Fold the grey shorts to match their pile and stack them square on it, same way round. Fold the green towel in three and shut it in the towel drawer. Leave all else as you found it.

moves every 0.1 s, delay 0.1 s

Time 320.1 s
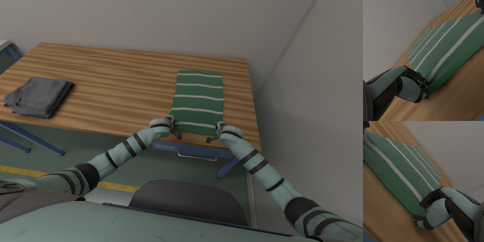C557 R548664338501600507512493599022t514526602i517558604m504563604e584618248 L489664347501600509482509402000t513462602i520451605m503452605e426617274 E508555

R500499500i500485496m500490499
R501499500t501510496i499489497
R501500501t500506499i499491498e503497503
R500500501t499503500i499493499m500497500
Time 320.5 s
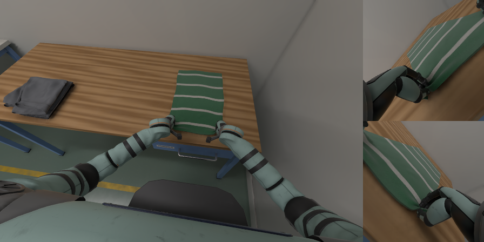C557 R548664338501600507512493599004t515537600i518552604m503554603e584618248 L489664347501600509482509402000t513462602i520451605m503452605e426617273 E508555

R501500501
R501500501t500503500
R501500501t500505499m500498500
R501500501t500511496i500490497m500496499
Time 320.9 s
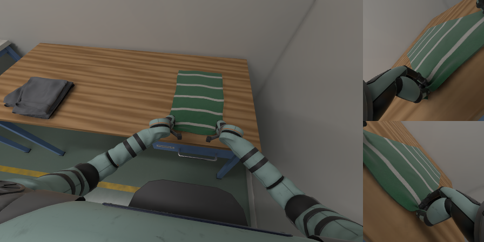C557 R548664339501600507512493599004t514534602i517550604m503552603e585617250 L489664347501600509482509402000t513462602i520451605m503452605e426617274 E508555

R501500501t501515494i500488496m500495499
R500500501t502521489i500484493m500492497
R500500501t502522489i499483493
R501500501t501522488i499483492m501493497
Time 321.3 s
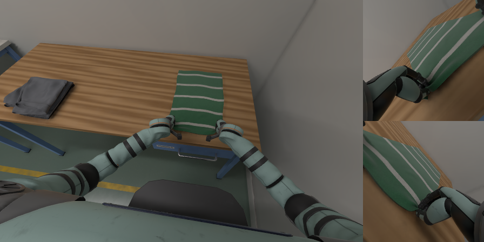C557 R548664340501600507512493599000t515536602i519549604m503548603e585617250 L489664347501600509482509402000t513462602i520451605m503452605e426617274 E508555

R501500501i499482492
R501500501t503522488m501495499
R501500501
R501500501500500500500
